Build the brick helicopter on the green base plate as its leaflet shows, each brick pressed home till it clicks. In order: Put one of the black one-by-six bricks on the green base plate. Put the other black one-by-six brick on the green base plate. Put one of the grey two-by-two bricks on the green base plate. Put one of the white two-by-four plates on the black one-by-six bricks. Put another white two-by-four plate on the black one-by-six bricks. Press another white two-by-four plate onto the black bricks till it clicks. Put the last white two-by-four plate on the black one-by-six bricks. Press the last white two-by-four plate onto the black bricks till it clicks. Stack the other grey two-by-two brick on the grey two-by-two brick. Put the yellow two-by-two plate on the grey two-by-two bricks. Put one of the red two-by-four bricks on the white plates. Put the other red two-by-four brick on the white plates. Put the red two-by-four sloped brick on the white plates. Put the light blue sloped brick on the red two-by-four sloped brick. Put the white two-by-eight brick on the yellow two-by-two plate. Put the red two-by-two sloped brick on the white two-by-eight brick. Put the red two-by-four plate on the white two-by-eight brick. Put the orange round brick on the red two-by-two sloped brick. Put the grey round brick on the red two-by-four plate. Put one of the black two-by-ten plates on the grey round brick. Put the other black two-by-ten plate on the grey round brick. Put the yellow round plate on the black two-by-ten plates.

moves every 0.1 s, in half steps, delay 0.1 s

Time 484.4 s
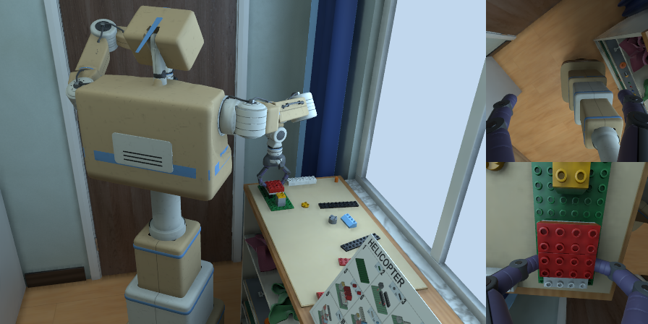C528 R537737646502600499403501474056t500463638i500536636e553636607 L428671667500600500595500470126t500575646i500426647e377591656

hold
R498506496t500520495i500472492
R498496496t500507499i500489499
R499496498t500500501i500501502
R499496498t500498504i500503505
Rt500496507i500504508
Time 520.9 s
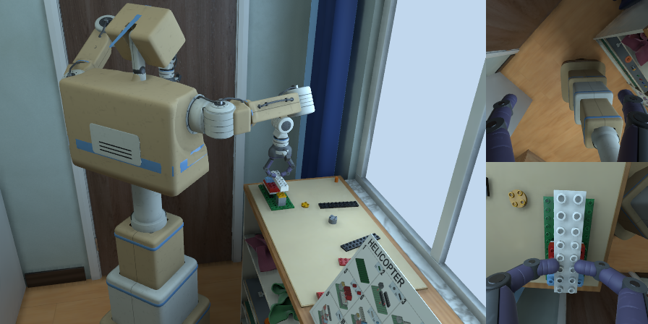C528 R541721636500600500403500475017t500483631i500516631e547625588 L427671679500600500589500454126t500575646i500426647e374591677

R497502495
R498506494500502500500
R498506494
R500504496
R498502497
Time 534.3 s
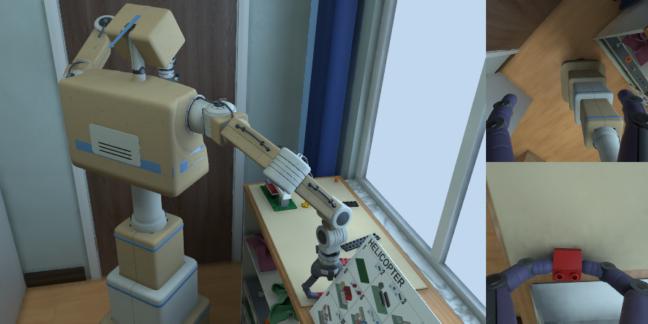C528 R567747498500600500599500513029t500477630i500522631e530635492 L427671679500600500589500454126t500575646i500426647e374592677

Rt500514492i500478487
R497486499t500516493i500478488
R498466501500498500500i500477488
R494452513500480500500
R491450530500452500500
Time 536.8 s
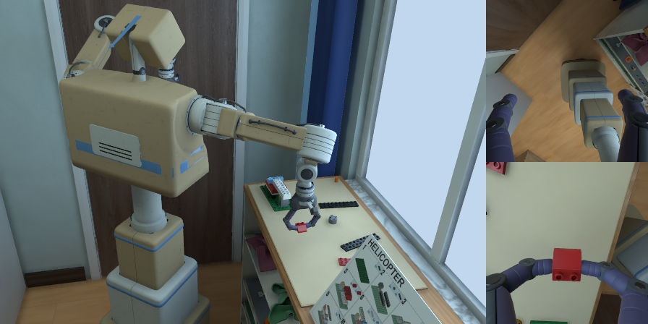C528 R555730562500600500407500463026t500478630i500521630e551628517 L427671679500600500589500454126t500575646i500426647e374592676

R486490564500404500500e523514559
R486490564500404500500e521510563
R488490562500404500500e518508562
R487490561500406500500
R487490561500406500500
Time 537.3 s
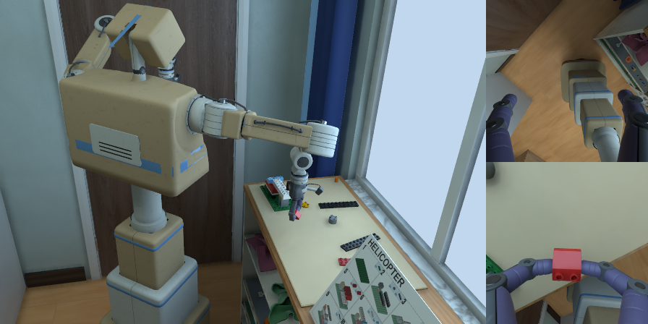C528 R552728579500600500470500405026t500478630i500521630e556632532 L427671679500600500589500454126t500575646i500426647e374592677

R486490564502404499500
R487490561502404499500
R487490561500406500500
R487490561500404500500
R486488564502404499500e499494565
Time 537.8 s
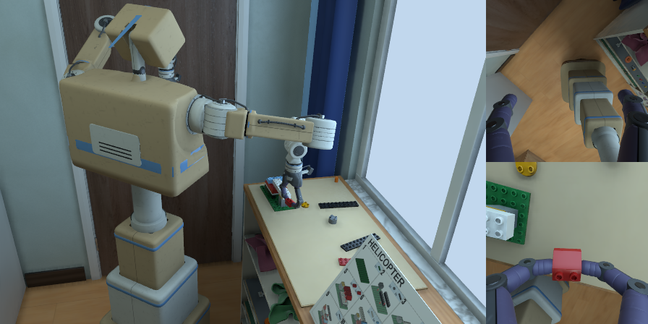C528 R549726596500600500554500416026t500478630i500521630e558634548 L427671679500600500589500454126t500575646i500426647e374591677

R487488561502406499500
R488490560500408500500
R488492555500412500500
R487492551502418499500e489484561
R489492543502432499500e490478554
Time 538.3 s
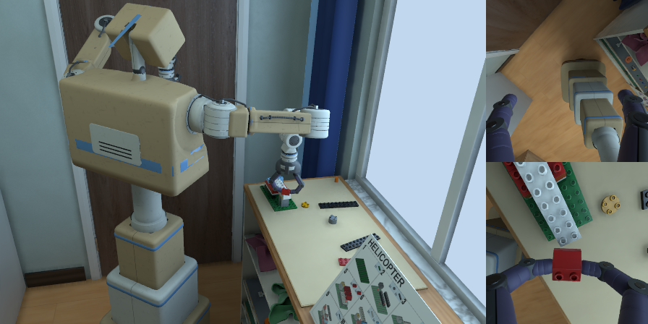C528 R546725612500600500599500485026t500478630i500521630e557633564 L427671679500600500589500454126t500575646i500426647e374591677

R492494536502446499500
R490500525502460499500e490488537
R493506514500476500500e489470538
R497506507500488500500e491470530
R499506503
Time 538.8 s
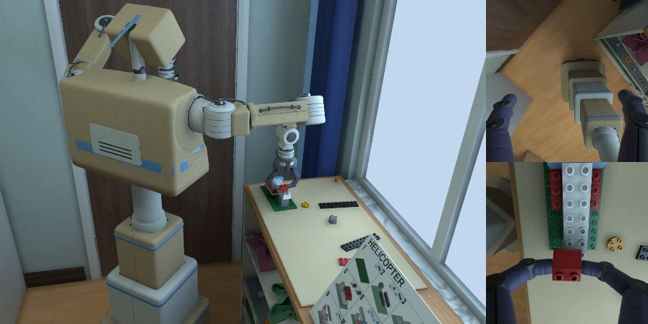C528 R544725619500600500597500523026t500478630i500521630e554627574 L427671679500600500589500454126t500575646i500426647e374591677

R498504497
R498502497
hold
hold
hold
R505500497500496500500e494476516
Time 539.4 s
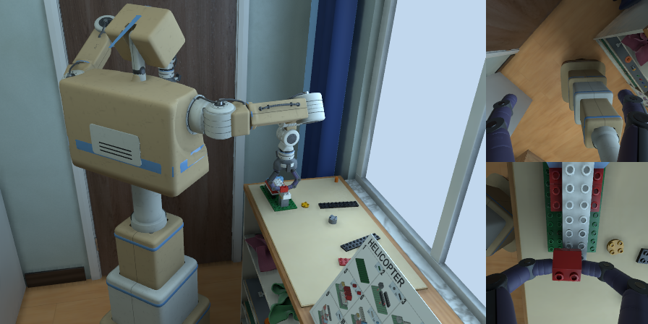C528 R545727619500600500597500524026t500478630i500521630e554625576 L427671679500600500589500454126t500575646i500426647e374591676

R516500492500492500500e490460521
R515496493e493468514
Re495488508
R499496498
hold
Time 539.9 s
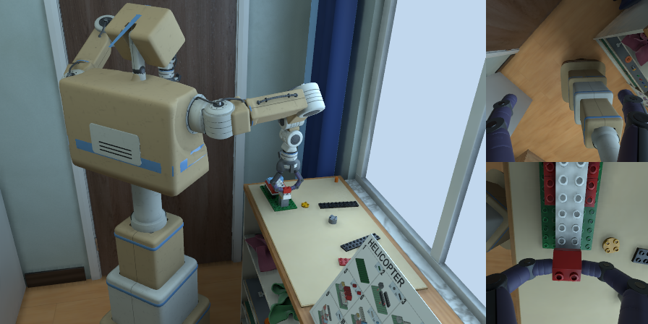C528 R547727619500600500596500528026t500478630i500521630e552619578 L427671679500600500589500454126t500575646i500426647e374591677

R497500499
R496502498
R497502499
R499500498
hold
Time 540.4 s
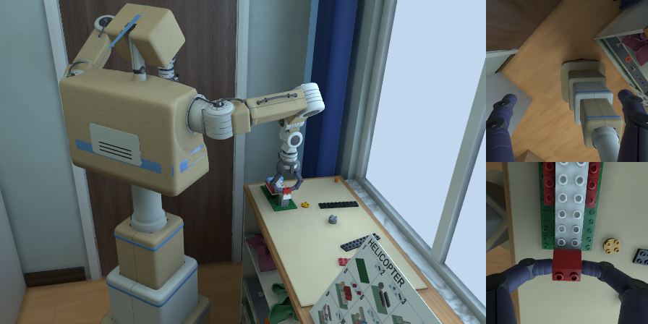C528 R548728619500600500596500528026t500478630i500521630e552620579 L427671679500600500589500454126t500575646i500426647e374591677

R498500497
Ri500476486
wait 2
R496496498
R496494498
R498494497
hold
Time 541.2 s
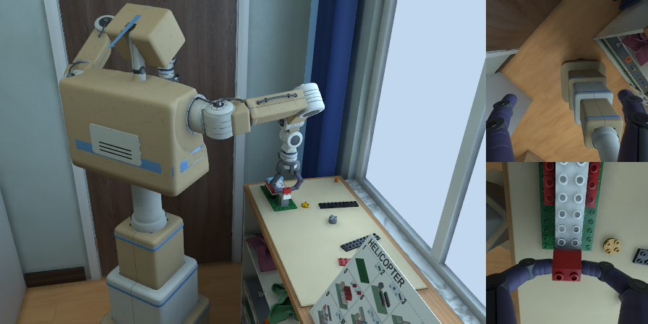C528 R548728618500600500596500528026t500478630i500521630e552620578 L427671679500600500589500454126t500575646i500426647e374591677

R498496497
R499498498
R497502499
hold
R496500498
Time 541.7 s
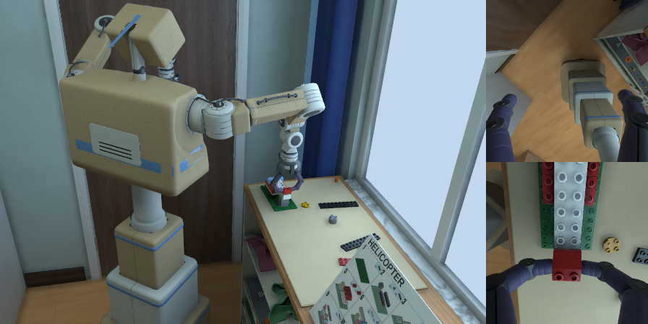C528 R548728618500600500596500528026t500478630i500521630e552620578 L427671679500600500589500454126t500575646i500426647e374591677

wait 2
R496504498
R496510498
R496514498
R496516498
hold
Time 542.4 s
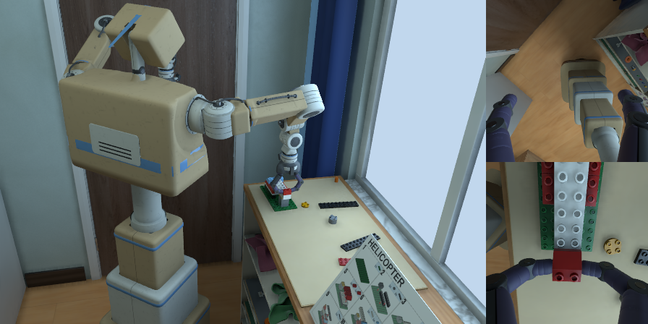C528 R548730618500600500596500528026t500479629i500521630e552621579 L427671679500600500589500454126t500575646i500426647e374591677

hold
R499510498
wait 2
R498502497t500511495i500481491
R498496497t500504499i500493498
R498494497t500499500i500501500
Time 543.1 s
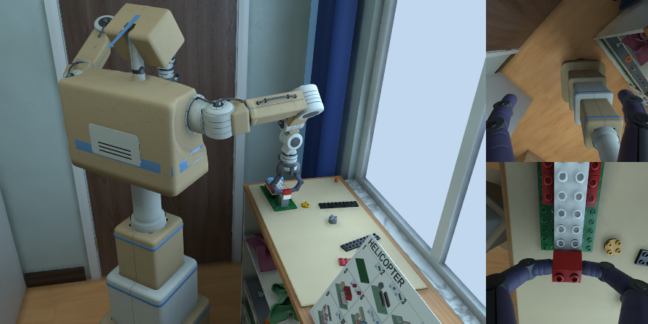C528 R548730618500600500596500528026t500478629i500521629e552621579 L427671679500600500589500454126t500575646i500426647e374591677

Rt500497500i500503500
R496496498t500495500i500504500
Ri500503500
R497494499t500498500
R497490499i500502500
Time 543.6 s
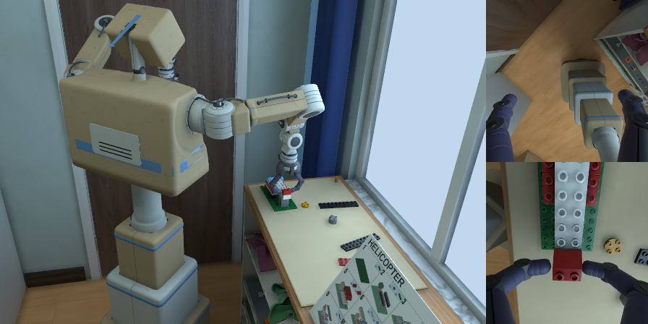C528 R548729618500600500596500528035t500473629i500525630e552621578 L427671679500600500589500454126t500575646i500426647e374591677

R497482499t500499501
R496472498i500502501
R497464499e504488488
R497460499t500506501i500496501
R497468499t500506500
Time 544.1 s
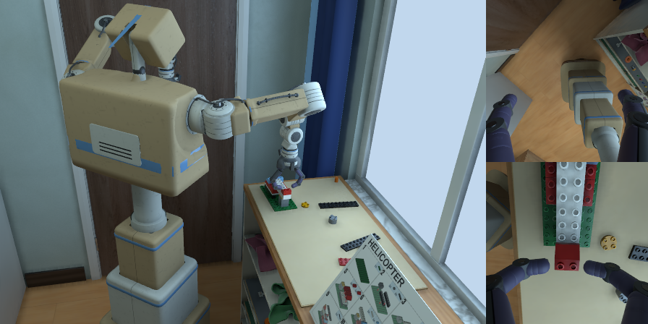C528 R548723618500600500596500528038t500472630i500527631e553618576 L427671679500600500589500454126t500575646i500426647e374591677

R498478497500502500500i500495500
R507488481500512500500t500499499i500499499
R518494462500526500500t500502498i500493497e514510463
R535498432500544500500t500502500i500498500e524524426
R551498406500562500500t500503498i500492497e524532397
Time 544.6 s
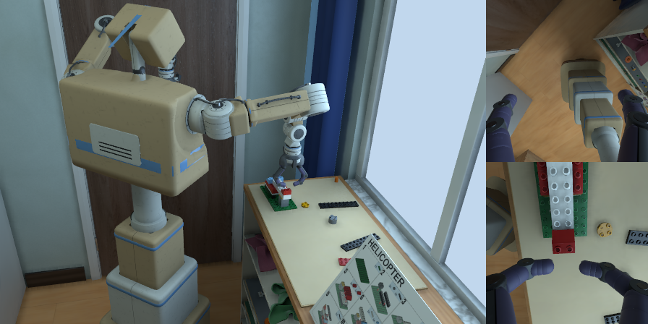C528 R551720613500600500599500515026t500478629i500520629e555617570 L427671679500600500589500454126t500575646i500426647e374591677

R559498391500572500500t500501501i500501501
R562496385500576500500t500500501i500502501
R562496385497576499500
R561498387497576499500
R563496386499578498500
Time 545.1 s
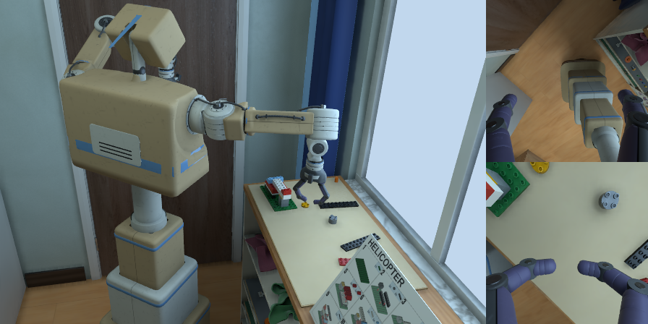C528 R568720584499600500587501450024t500479630i500520630e558623540 L427671678500600500589500454126t500575646i500426647e374591677

R560496386499576498500
R562498385497576499500
R559498391497572499500
R554496399499568498500
R548496412499560498500
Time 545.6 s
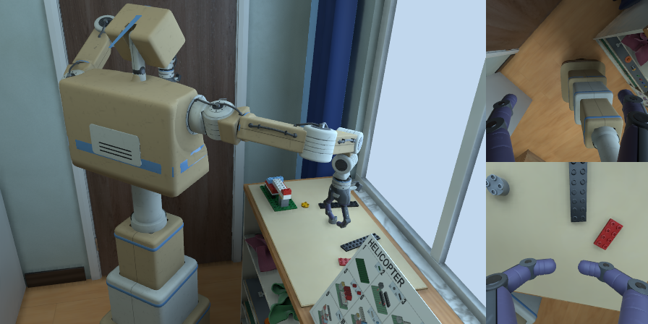C528 R585720555499600500535501406025t500479630i500520630e552629520 L427671679500600500589500454126t500575646i500426647e374592677

R538496430499548498500
R529496446499538498500
R518496462498524497500
R513498475496516498500
R504510488497508499500
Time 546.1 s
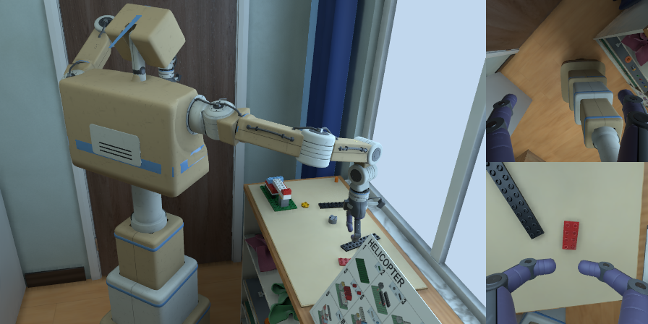C528 R594720539500600500499500400025t500479630i500520630e550630515 L427671679500600500589500454126t500575646i500426647e374592677

R500528496
R497548499
R497560499
R496558498
R497548499
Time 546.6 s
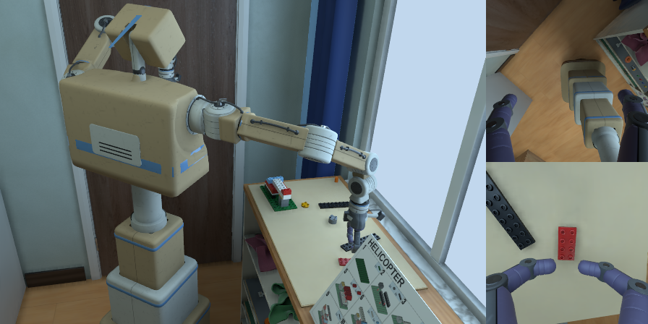C528 R594732538499600499497499400025t500479630i500521630e553630520 L427671679500600500589500454126t500575646i500426647e374592677

R497532499
R496516500
R496506500
hold
R496496498
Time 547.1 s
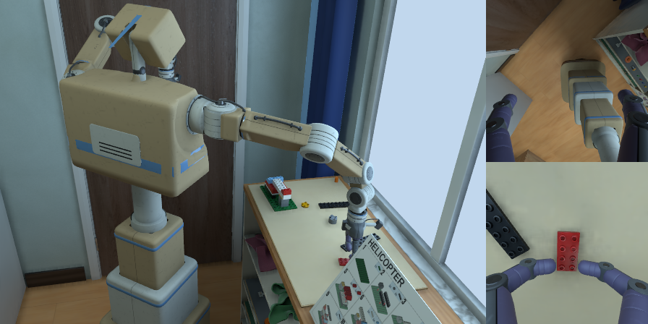C528 R594739539500600500497499400025t500479630i500521630e554631525 L427671679500600500589500454126t500575646i500426647e374592677

hold
R496498498
R497508499
R497518499
R497522499
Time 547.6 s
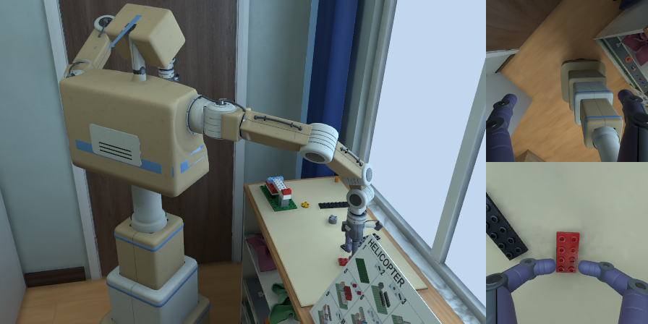C528 R594741539500600499497499400025t500479630i500521630e555632526 L427671679500600500589500454126t500575646i500426647e374592677

R497520499
R496514498
R496508498
R496502498
hold
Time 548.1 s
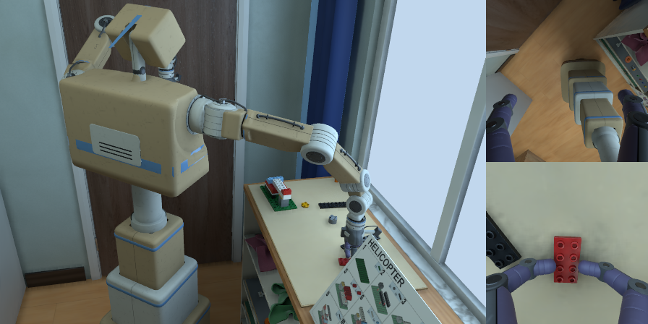C528 R594746538500600500497500400025t500479630i500521630e556634529 L427671679500600500589500454126t500575646i500426647e374592677

hold
Rt500505500i500495500
hold
Rt500505500
Rt500503500i500495500
Rt500500499i500497499
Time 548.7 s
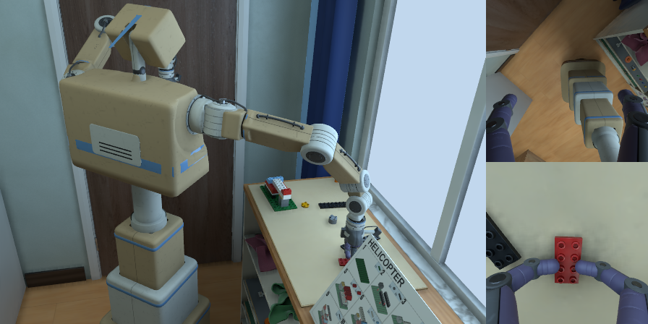C528 R594746538500600500497500400018t500483630i500517631e556634529 L427671679500600500589500454126t500575646i500426647e374592677

Rt500503497i500491495
Rt500507494i500486491
Rt500509495i500486492
R496492500t500510494i500485492
R496476500t500510495
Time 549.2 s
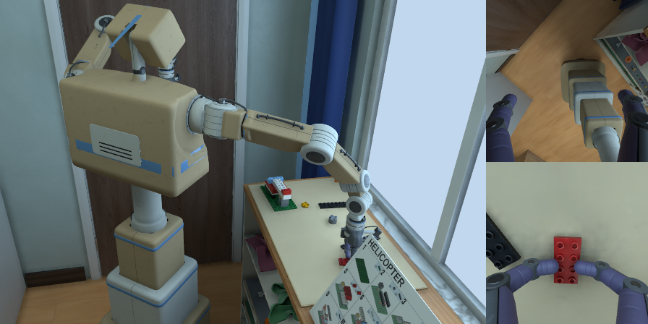C528 R594746538500600500497500400017t500482630i500516630e556634529 L427671679500600500589500454126t500575646i500426647e374592677

R495454503502502499500
R487424518502508499500
R476408541500516500500
R459424574498526501500
R446452601499534503500
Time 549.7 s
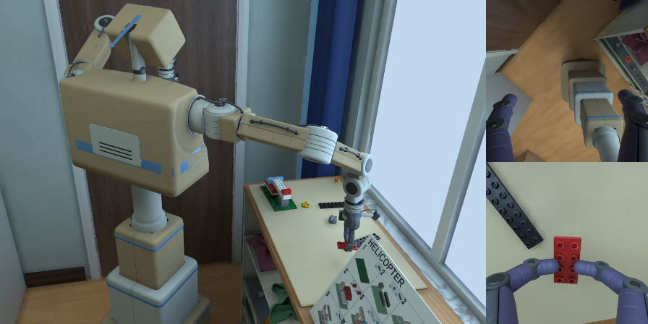C528 R591730545501600501489501401017t500482630i500516630e552630520 L427671678500600500589500454126t500575646i500426647e374592677

R438472615499538503500
R438480618498540501500
R436482619500542500500
R438480618501542502500e521500577 Le506500498
R437482614501542502500e516500585
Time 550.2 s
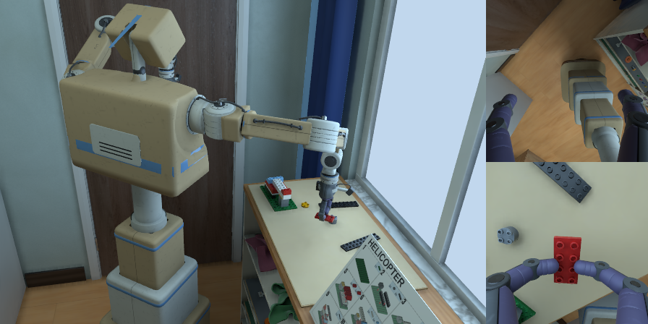C528 R576724575501600499455500411017t500482630i500516630e556628530 L427671679500600500589500454126t500575646i500426647e374592677

R435482618501542502500e513496598
R438480615503540501500e508492602
R438480615501540502500
R438482615501542502500
R438482615500542500500
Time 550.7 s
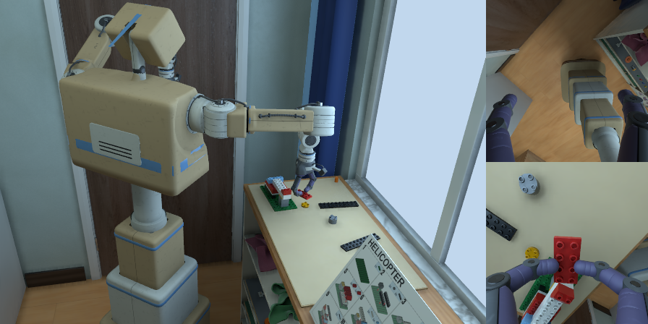C528 R558719609500600500422500437017t500482630i500516630e558627561 L427671679500600500589500454126t500575646i500426647e374591677

R439482613502540499500e470490616 Le503502498
R439482613502540499500e458480617
R445488604502536499500
R453498590503532501500
R467518559501522502500
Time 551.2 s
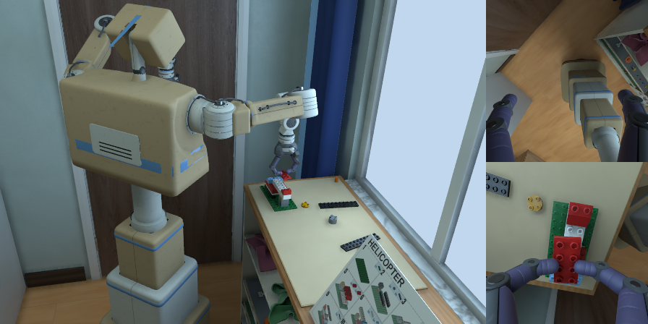C528 R545717635500600500407500463017t500482630i500516630e550625584 L427671679500600500589500454126t500575646i500426647e374591676

R478532536500514500500
R490534514
R498526504
R499516498
R498508497502500499500
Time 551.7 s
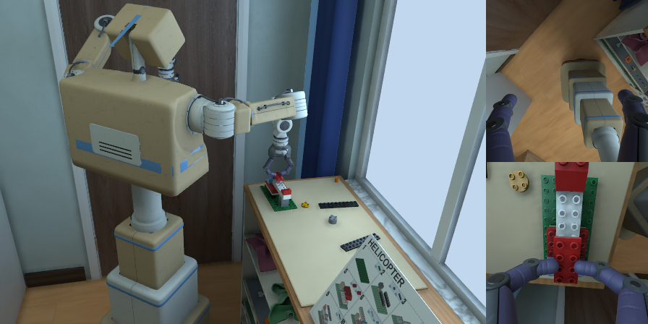C528 R541725642500600500404500472017t500482630i500516630e543631594 L427671679500600500589500454126t500575646i500426647e374591676

R498502497
R496500498t500510493i500486493
hold
hold
R499496498
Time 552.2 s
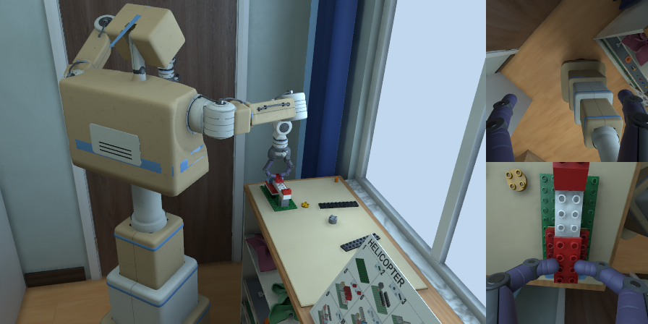C528 R541726642500600500404500472017t500483630i500516630e543631594 L427671679500600500589500454126t500575646i500426647e374591676

hold
hold
R499498498
R499500498501502502500
hold
R498500497
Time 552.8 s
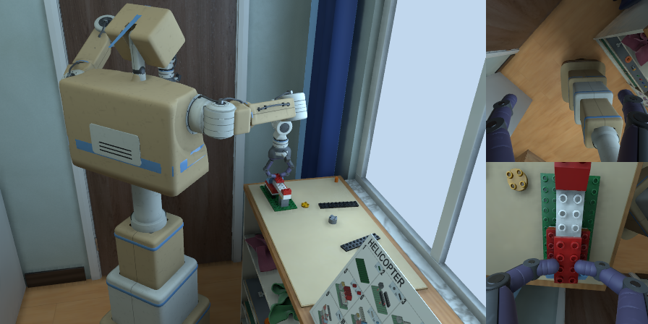C528 R541726642500600500404500472017t500483630i500516631e543631594 L427671679500600500589500454126t500575646i500426647e374591676

R498500497
R498502497
R496502498
R496502498
hold
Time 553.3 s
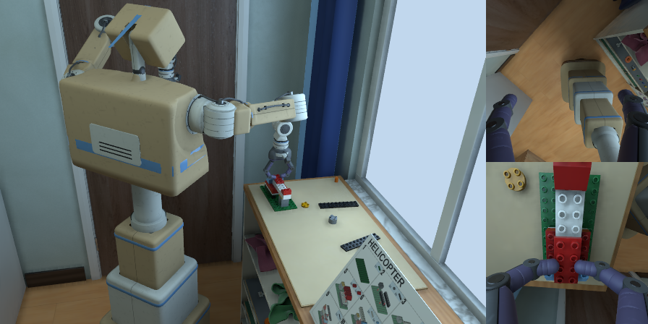C528 R541727642499600501404500473017t500483630i500516631e543632594 L427671679500600500589500454126t500575646i500426647e374591676

hold
R496496498
R496494498
hold
R498494497
R498496497500498500500
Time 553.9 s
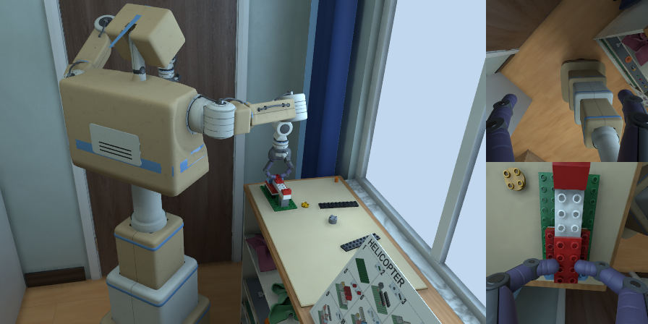C528 R541727642499600501404499473017t500483630i500516631e543632594 L427671679500600500589500454126t500575646i500426647e374591676

R498500497
hold
R496502498
hold
hold
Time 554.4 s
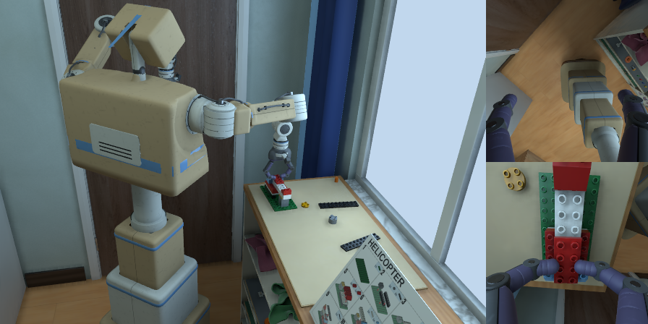C528 R541727642499600500404499472017t500483630i500516631e543632594 L427671679500600500589500454126t500575646i500426647e374591676

R496506498
R496512498
R496516498
R496522498t500510496i500485493
R496526498
R496526498
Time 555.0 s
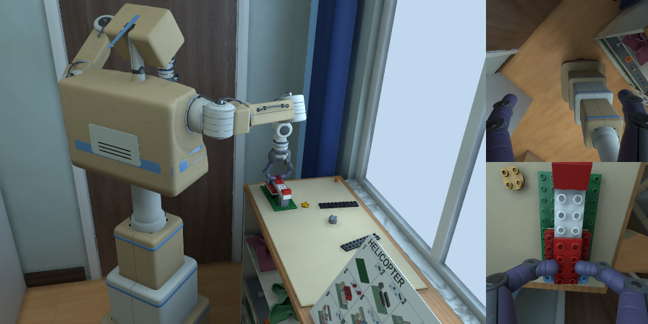C528 R541729642499600501404500472018t500482628i500517629e543633594 L427671679500600500589500454126t500575646i500426647e374591676

R496524498
hold
hold
R496508498t500505499i500491498
R496496498t500500501i500499500
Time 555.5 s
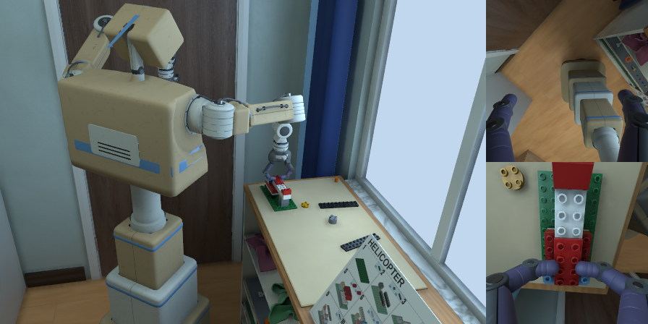C528 R541729642499600501404500472018t500483627i500517628e542634594 L427671679500600500589500454126t500575646i500426647e374591676

R496494498t500499500i500501500
hold
R495494496
R497490495t500498500i500501500
R498476497t500498501i500502501
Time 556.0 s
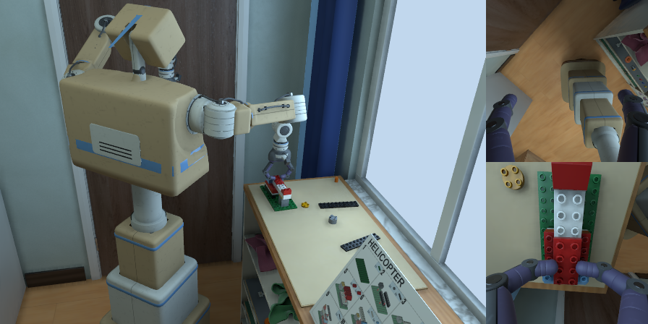C528 R541728642499600500404499472020t500481628i500518628e543633594 L427671679500600500589500454126t500575646i500426647e374591676

R500458493499502498500
R516448466499510498500t500499501
R533450436500518500500t500499501i500502501
R550476411501524502500t500499501e546480420
R559506396498528501500i500501501e539500413
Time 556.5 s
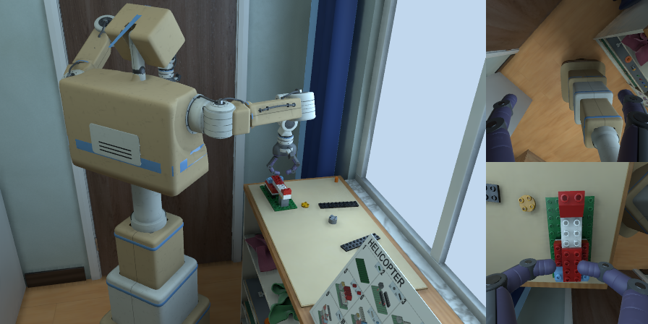C528 R546718633500600501402500481024t500479629i500520630e549628586 L427671679500600500589500454126t500575646i500426647e374591676

R562520389498532501500e534508409
R560524390498532501500e525514406
R561524392500532500500e519510412
R560524390500532500500e512512411
R561522392500530500500
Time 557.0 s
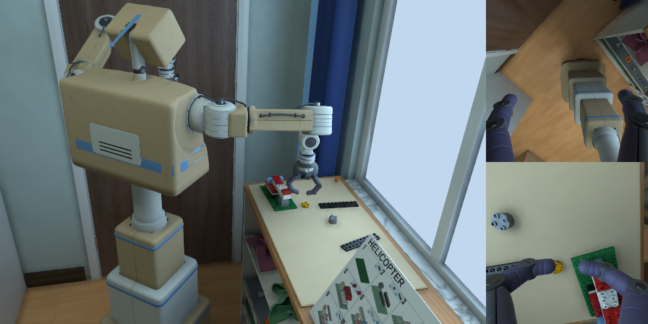C528 R564725605499600501400499510026t500479630i500521630e558629560 L427671679500600500589500454126t500575646i500426647e374591677

R562522389499530498500
R560522393499532498500
R560522393499532498500
R561522392499530498500
R561522395500530500500
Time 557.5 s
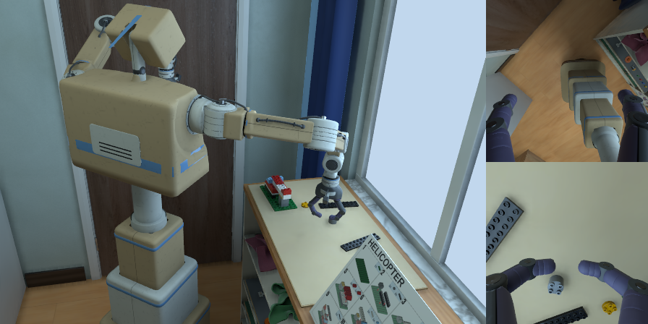C528 R581732576500600500407500538025t500479630i500521630e558631539 L427671679500600500589500454126t500575646i500426647e374591676

R560522397500530500500
R555518403501528497500
R547514418500524496500
R536512434499520498500
R523508454499514498500
